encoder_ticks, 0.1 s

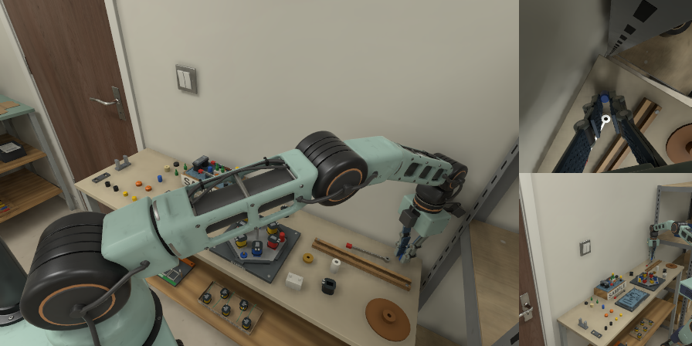R joints 16 72 5 38 -6 67 11, 715 -176 874, 4 -2 -100, -40 -92 0, 13. Torso joints 387. Base. Camera 58 -297 1467, 54 63 -56, 78 -62 6
2227,2866,2104,2482,1982,2815,2178,13,387,0,0,2048

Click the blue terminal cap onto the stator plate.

2226,2819,2105,2513,1984,2832,2175,0,387,0,0,2048
